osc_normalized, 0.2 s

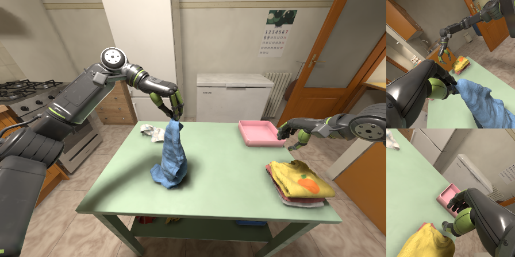R 477 -336 984, 18 3 -98, 95 23 18, 35, tips 15 22 124, 21 72 125, 4 72 126, -12 72 122, -28 74 110. L 467 69 1095, -7 -35 -93, 17 92 -36, 0, tips 14 -42 124, 22 -52 126, 4 -51 127, -12 -47 122, -28 -49 109. Base. Camera 110 1 1305, 81 2 -58, 2 -100 0

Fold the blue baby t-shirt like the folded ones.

[0.000, 0.000, 0.000, 0.000, 0.000, 0.000, 0.27, 0.000, 0.000, 0.000, 0.000, 0.000, 0.000, 0.000, 0.000, 0.000, 0.000, 0.000, 0.000, 0.000, 0.000, 0.000, 0.006, -0.108, -0.152, 0.026, -0.016, 0.012, 1.00, 0.000, 0.000, 0.000, 0.000, 0.000, 0.000, 0.000, 0.000, 0.000, 0.000, 0.000, 0.000, 0.000, 0.000, 0.000, 0.000, 0.000, 0.000]
